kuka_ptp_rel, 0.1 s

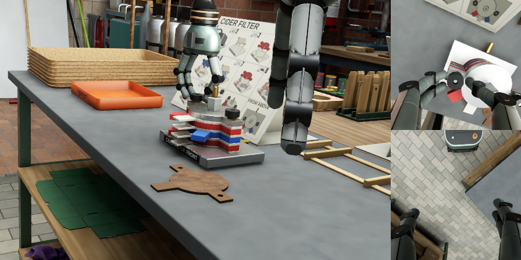R joints 43 -17 72 -13 -115 -84, 599 -108 230, 0 0 -100, 0 100 0, 126, tips 0 -75 146, 12 74 147, -12 74 147. L joints 6 48 86 47 -93 145, 438 518 112, 0 1 -100, 85 -53 -1, 31, tips 0 25 145, 12 -23 147, -12 -24 146. Torso joints 813. Base. Camera 572 -516 317, -12 96 -27, 99 15 9

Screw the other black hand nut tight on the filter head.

L: PTP_REL {A1 0.09, A2 0.01, A3 -0.19, A4 0.07, A5 0.00, A6 5.31}
L: GRIP(23.1)
